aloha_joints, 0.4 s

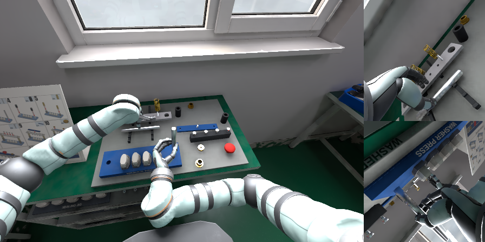R joints 40 14 -74 114 -8 -129 34, 422 -34 109, 70 -71 -8, 71 71 -3, 11, tips 13 27 104, 20 51 105, 5 50 104. L joints 61 34 -50 95 59 -103 91, 575 96 71, 0 7 -100, -100 0 0, 35, tips 13 -16 105, 20 -63 106, 5 -63 105. Torso joints 230. Base. Head -9 41. Camera 150 -13 550, 64 -12 -76, -16 -99 2
[1.062, 0.587, -0.880, 1.659, 1.038, -1.792, 1.593, 0.43, 0.013, -0.016, 0.105, 0.020, -0.063, 0.106, 0.005, -0.063, 0.105, 0.701, 0.247, -1.292, 1.989, -0.137, -2.245, 0.597, 0.13, 0.013, 0.027, 0.104, 0.020, 0.051, 0.105, 0.005, 0.050, 0.104, 0.230, 0.000, 0.000, 0.000, -0.161, 0.715]

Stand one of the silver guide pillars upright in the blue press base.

[1.062, 0.587, -0.880, 1.660, 1.038, -1.792, 1.593, 0.42, 0.013, -0.016, 0.105, 0.020, -0.064, 0.105, 0.005, -0.063, 0.105, 0.696, 0.243, -1.316, 1.958, -0.165, -2.238, 0.616, 0.00, 0.014, 0.043, 0.098, 0.018, 0.042, 0.102, 0.004, 0.044, 0.102, 0.230, 0.000, 0.000, 0.000, -0.161, 0.715]
